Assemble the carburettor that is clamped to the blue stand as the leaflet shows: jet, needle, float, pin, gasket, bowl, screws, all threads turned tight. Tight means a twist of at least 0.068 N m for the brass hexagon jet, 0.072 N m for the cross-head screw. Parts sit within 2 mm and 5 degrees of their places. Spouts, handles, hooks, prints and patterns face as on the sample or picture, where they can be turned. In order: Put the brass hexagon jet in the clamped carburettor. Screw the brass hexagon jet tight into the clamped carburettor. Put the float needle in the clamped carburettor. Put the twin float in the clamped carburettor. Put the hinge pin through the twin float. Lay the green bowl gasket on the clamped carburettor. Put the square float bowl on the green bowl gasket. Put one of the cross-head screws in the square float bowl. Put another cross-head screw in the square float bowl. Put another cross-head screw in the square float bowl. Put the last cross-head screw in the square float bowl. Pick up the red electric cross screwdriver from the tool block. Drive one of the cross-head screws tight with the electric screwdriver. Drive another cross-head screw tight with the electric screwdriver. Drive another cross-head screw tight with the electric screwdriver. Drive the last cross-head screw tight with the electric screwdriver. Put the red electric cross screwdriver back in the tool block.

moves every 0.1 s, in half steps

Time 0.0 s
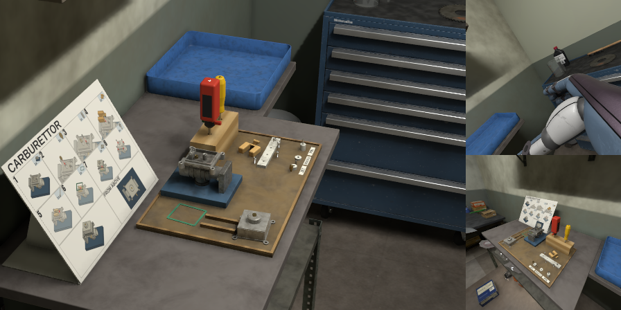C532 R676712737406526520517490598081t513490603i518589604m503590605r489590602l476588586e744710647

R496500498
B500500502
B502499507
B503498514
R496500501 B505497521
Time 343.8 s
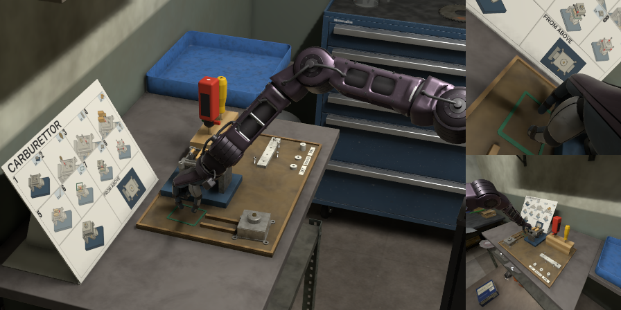C532 R479775619500600501409500542011t513521604i513554605m505537562r492534555l482533550e551687622

Rt500504500i501495500
Rt500504500i501495500
Rt500504500i500495500
Rt500504500i500495500
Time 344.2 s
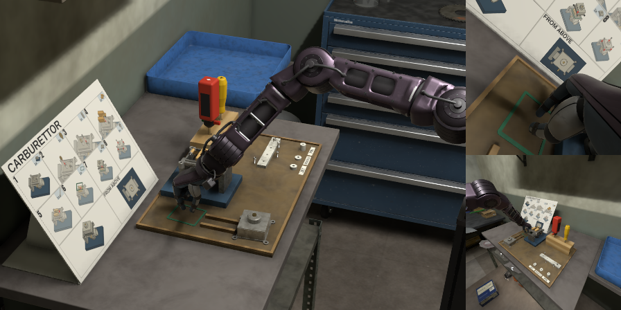C532 R479775619500600501409500542004t513526604i514548606m505537563r492534555l482533550e551687622

Rt500504500i501495500
Rt500505500i501495499
Rt500505500
R502500496t500490500i499512500
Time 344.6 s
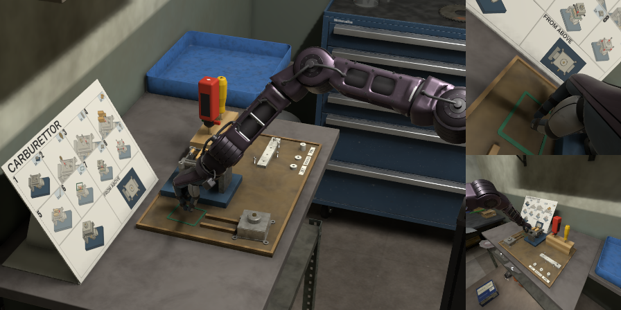C532 R478775619500600501409500542000t513531605i514542605m505537563r492534555l482533550e551687622

R501504494t500477500i498529500
R501506494t500470500i499535500
Ri499525500
hold
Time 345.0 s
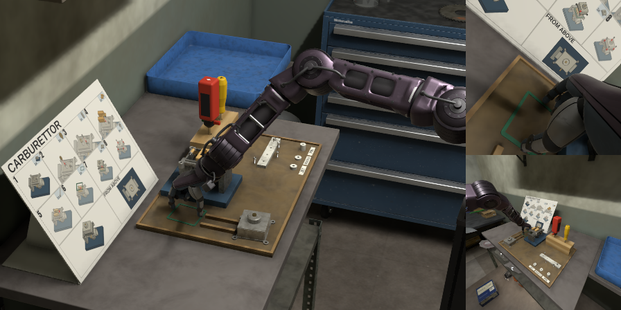C532 R478776618500600501409500542042t513502605i513577606m505537563r492534555l482533550e550688621

hold
hold
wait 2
R502502499
R502506499
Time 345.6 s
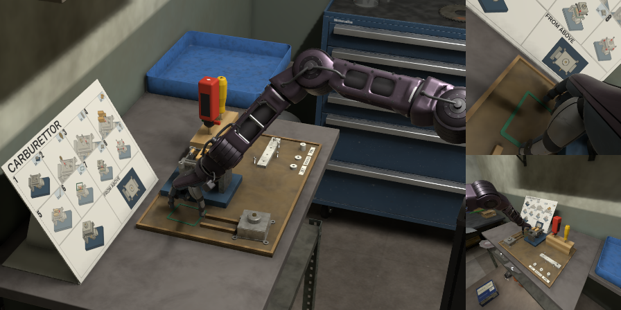C532 R478776618500600501409500542046t513500605i512579606m505537563r492534555l482533550e550688621

R503510498
R503508498
R503506498
R503504498
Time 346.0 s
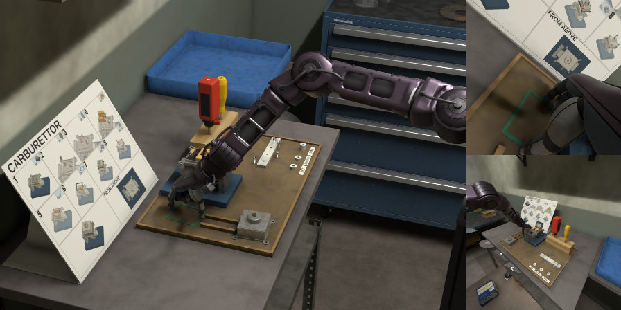C532 R478777618500600501409500542046t513500605i512579606m505537563r492534555l482533550e549689621

R503504498
R503504498t500509501i500493501m500500499
R502498499t500520500i501481500m500500497r500500498l500500498
Rt501531497i502470497l501500498
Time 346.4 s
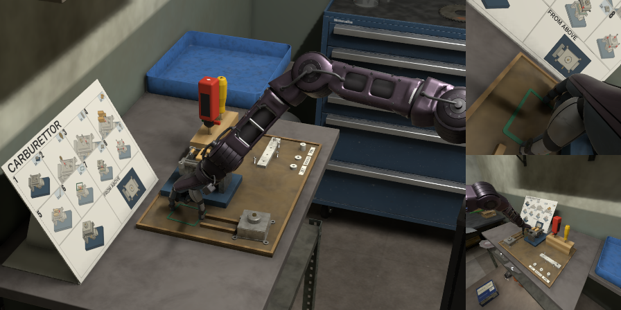C532 R478777618500600501409500543039t513504605i512574606m505537562r492534555l482533549e549689620

Rt501528497i502473497m500500497r500500497
Rm500500497l501500498
Rr500500498
Rm500500497r500500498l500500498
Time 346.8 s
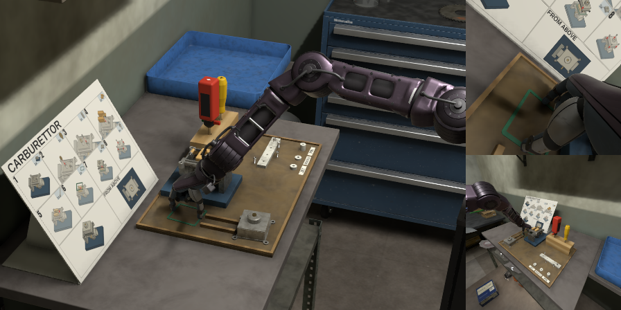C532 R478777619500600501409500543038t513504605i513574606m505537558r492534552l483533547e549689621

Rt502526497i502476497r500500498l500500498
Rt501518499i501483499m500500498r500500498
R502502496t501514499i501487500m500500498r500500498l500500498
Rt500511500i500490500m500500498r500500498l500501498
Rt500509500i500492500m500500498r500501498
Rt500507500i500494500m500501498
Rt501506500i501495500l500501499
Rt501505500r499501499
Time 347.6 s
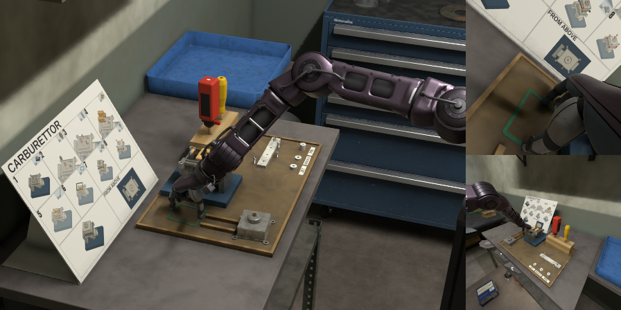C532 R478777618500600501409500543039t512505605i512574606m505538553r492534548l482534543e549689620

Ri501496500
Rt500504500
R502498499t500509500i500491500m500500501r500501500l500500501
Rt501520498i501481499r500501501
Rt501522498i501478499m500499502r500500501
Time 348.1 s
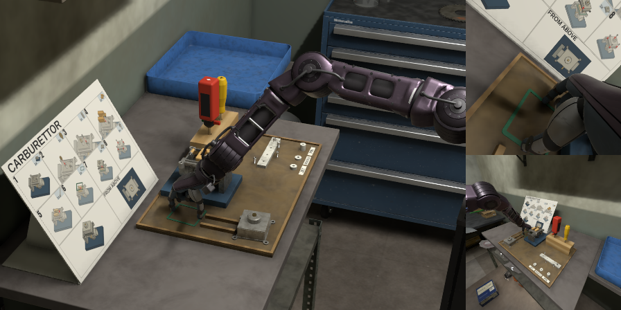C532 R478777618500600501409500542039t513505605i513575606m505538553r491536548l482535543e549689621

R503498498t500512501i500488501m500499503r500499502l501499502
Rt500498501i500501501m500500505r500498503l501499504
Rt500490499i500509499m500500505r500500504l500499503
Rt500488498i500511498m500500505r500499503
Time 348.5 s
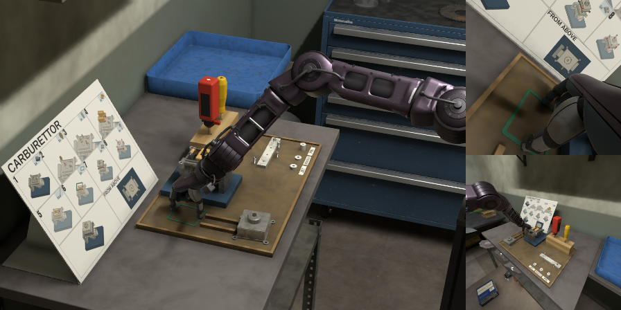C532 R478777618500600501409500542041t513503606i513576607m505537558r492534551l482534546e550689621

Rt500488498i500511498m500499504r500500502l500500501
Rt500495499i500504499r500500502l500500501
Rt500499500i499500500r500500502l500500501
Rt500502500i500498500m500500501l500500501
Ri500499500r500500502l500500501
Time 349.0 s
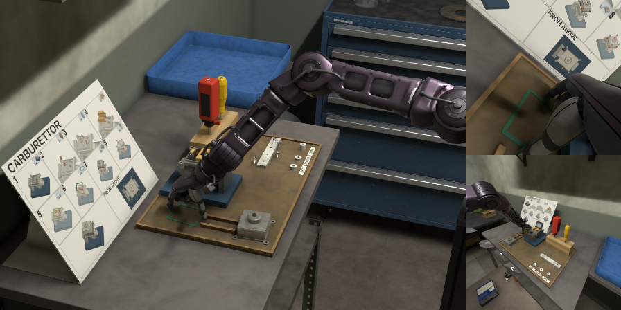C532 R478777618500600501409500542054t513494604i512584605m505536562r492534554l481533548e549689621

Rt500501500l501500501
Rr500500501
Rl501500501
R503500498
R503502498
R503504498l500499501
R502504499
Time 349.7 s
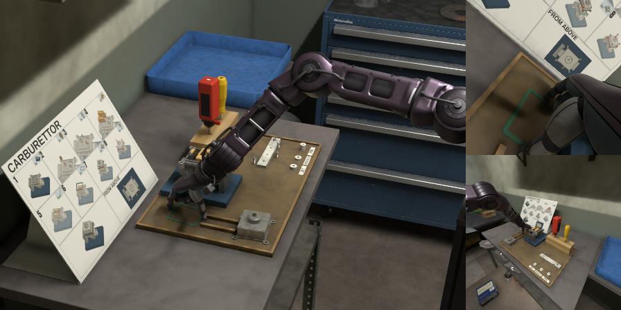C532 R478778618500600501409500543053t513494604i513584605m505536563r492534556l482533550e549689620

hold
R502502499
R502498499
hold
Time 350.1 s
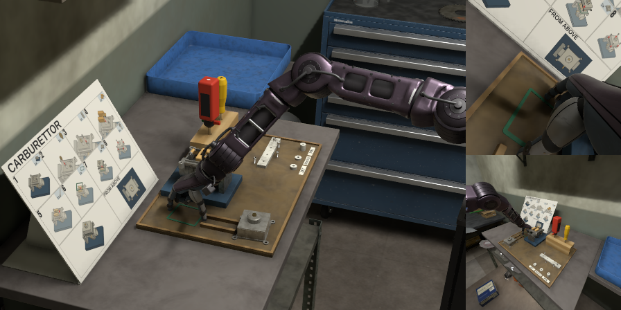C532 R478778618500600501409500542054t513494604i513584605m505536563r492534556l482532550e549689620

Rt500501501
hold
R503500498
hold
Rt500504500i500494500
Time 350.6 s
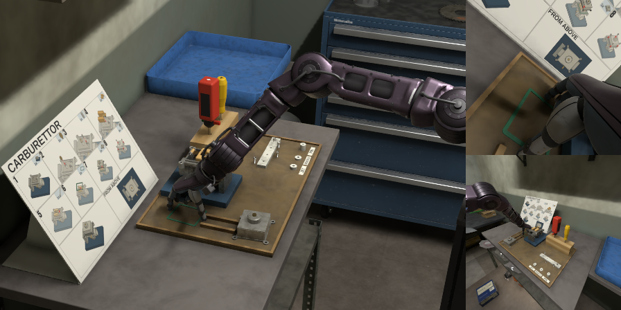C532 R478778618500600501409500543053t513495605i513584605m505536563r492534556l482532550e549689620

hold
Ri500494500
Rt500504500i500493501
Rt500505500i500493501
Rt500501500i500497500
Rt500505501i500493501m500500499r500500499l500500499
Rt500509501i501490501m500500497r500500497l501500498
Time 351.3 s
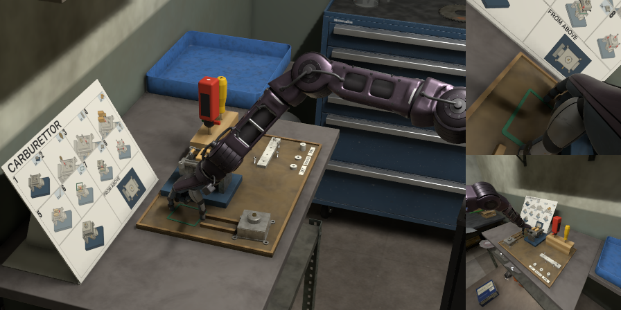C532 R478778618500600501409499543047t513497604i512578605m505536562r492534555l482532550e549689620

R503502498
Rm500500497l501500498
Ri500493500m500500497r500500498l500500498
Rr500500498l500500498
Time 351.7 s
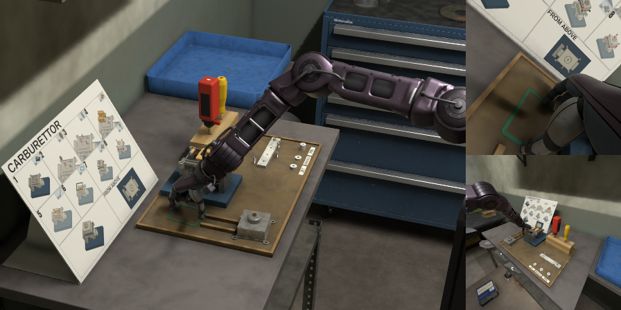C532 R478778619500600501410499543041t513502605i513574606m505537559r492534553l483532548e549689620

Rm500500497r500500498l500500498
Rr500500498
R502500499
R500502497m500501498r500501498l500501499
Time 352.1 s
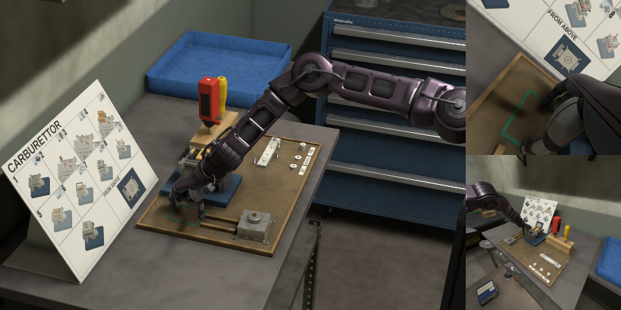C532 R478778619500600501409500542040t513503605i512573606m505537556r492534550l482533546e549689620

hold
R502502496
R503500498
Rr500501499l500501499
R503498498
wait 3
R502496499
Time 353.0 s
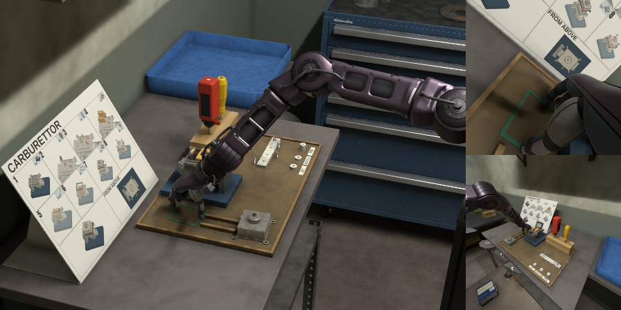C532 R478777618500600501409500542040t513502605i512572606m505538554r492535548l482534544e549689621

hold
R503496498
R503496498t500506499i500494499
R503494498t500506499
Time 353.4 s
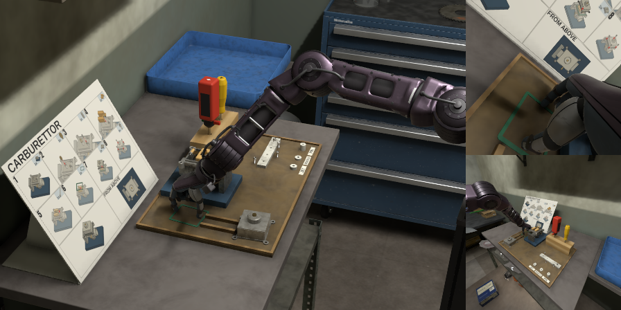C532 R478777618500600501409500542032t513508605i513566606m505538554r492535548l482534544e550688621

Rt500507499i501494499
Rt500503500i500496500m500499508r500498507l500498506
R502498499t500504500i500496500
Rt500504500
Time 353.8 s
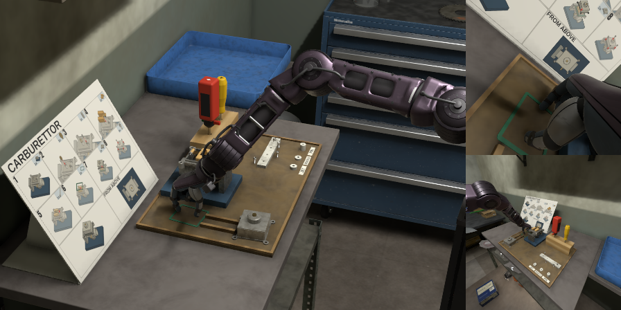C532 R478776618500600501409500542022t513514604i513560605m505536560r492534553l482533548e550688621

Rt500505500i500497500
Rt500504500i500497500
Rt500504500i500497500
Rt500504500i500497500
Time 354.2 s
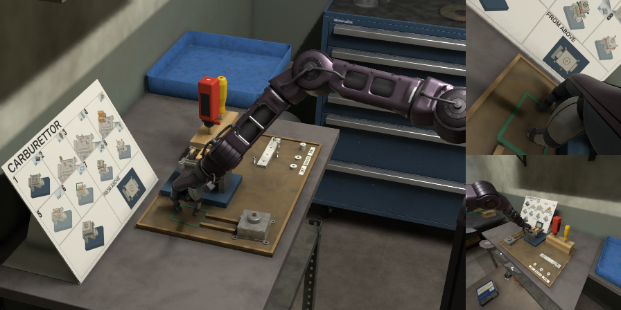C532 R478776618500600501409500542015t513519604i513557605m505536562r492533555l482532550e550688621

Rt500504500i500497500
Rt500504500i500497500
Rt500505500i500497500
Ri500497500
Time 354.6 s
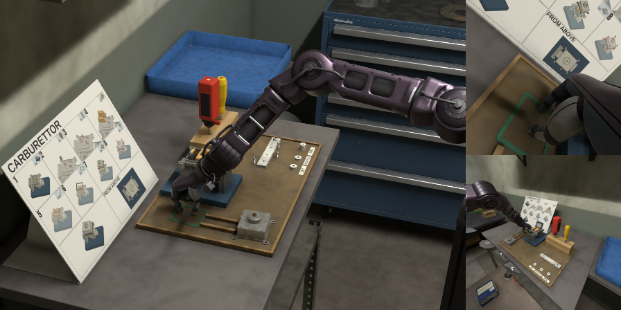C532 R478776618500600501409500542009t513523605i513554605m505536562r492533555l482532550e550688621

Rt499504500i500497500
Rt499504500i499502500
Rt499505500
Rt500505500
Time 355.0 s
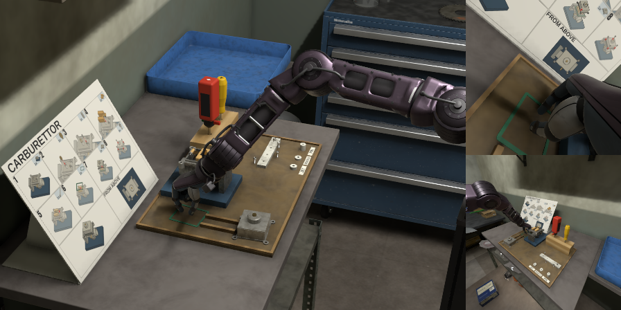C532 R478776618500600501409500542004t512528605i513553605m505537562r492533555l482532550e550688621

Rt500505500
Rt500505500
Rt500505500
Rt500501499i500499500
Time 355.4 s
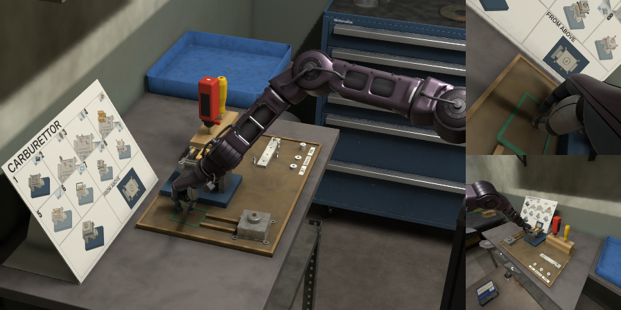C532 R478776618500600501409500542000t512533605i513554605m505537562r492533555l482532550e550688621

Rt501505498i501494499m500500499r500500499l501501499
Rt500502500i500496500m500500501r500500501l501500500
Ri500497501
Ri500498501m500500501r500500501
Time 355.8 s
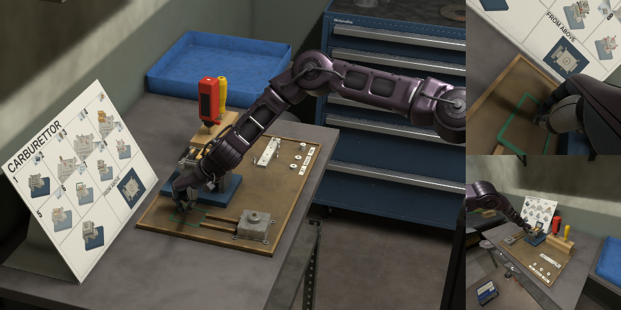C532 R478776618500600501409500542000t513537604i513550605m505537563r492533556l482533550e550688621

Ri501496500
R502496499i501494500
R500488500i501494500
R492484503
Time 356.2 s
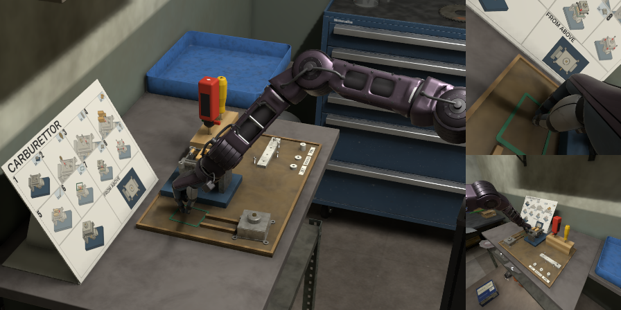C532 R478776619500600501409500543000t513536605i514547606m505537563r492533556l483532550e550688621

R480488510500498500500t500507498i501491497m500500499r500500499
R474496515t500504499i500496499m500500498r500500498l500501499
R472500516i500496499m500500498
R478500511498498501500t501505498m500500498r500501498l500500499
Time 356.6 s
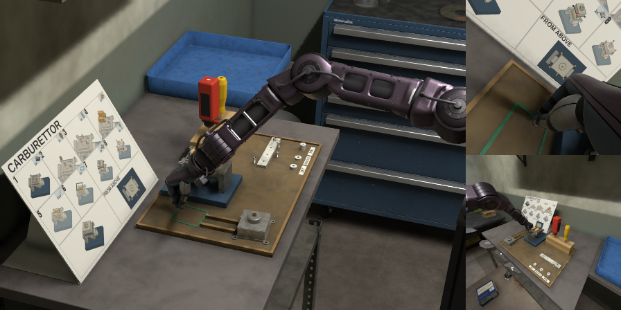C532 R473775621500600501409500542000t512536605i514545606m505537561r492533554l482533549e549690619

Rt501504499i501496499l500500499
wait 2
Rr500500501
Rt500503499i500497499m500500501
Rl500500501
